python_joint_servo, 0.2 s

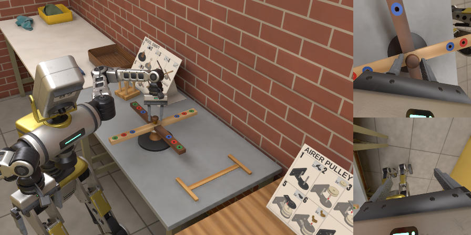R joints -9 122 34 115 -51 95 -140, 322 -297 285, 0 0 -100, 0 -100 0, 110. L joints 91 141 -81 125 112 -94 -63, 128 466 133, 14 -26 -95, -76 -65 6, 44. Torso joints 357. Base. Camera 1026 -633 1093, -48 68 -56, 81 58 1
right.servo_j([-0.150, 2.137, 0.601, 2.013, -0.888, 1.659, -2.450])
right.gripper.move(0.110)
left.servo_j([1.593, 2.469, -1.418, 2.188, 1.948, -1.643, -1.099])
left.gripper.move(0.044)
torso.move(0.357)
base.move(0.000, 0.000, 0.000)

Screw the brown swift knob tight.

right.servo_j([-0.151, 2.136, 0.601, 2.015, -0.889, 1.657, -2.450])
left.servo_j([1.490, 2.465, -1.375, 2.248, 1.901, -1.585, -0.620])
